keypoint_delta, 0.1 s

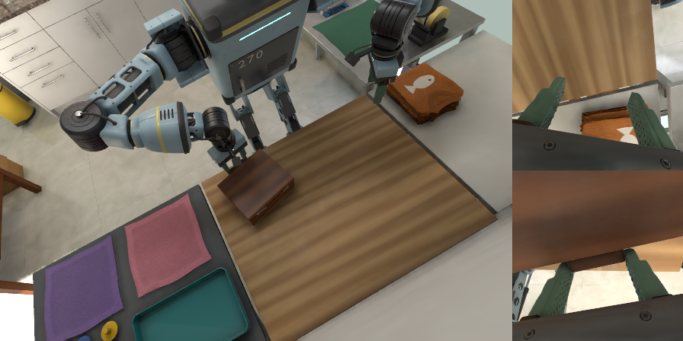R -213 740 436, 0 100 -1, -75 -1 -66, 60. L 227 617 568, 0 100 0, 2 0 100, 72. Base. Camera 817, -17 87 47, 98 19 0

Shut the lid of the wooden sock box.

R500500500517500514484500485 L500500500
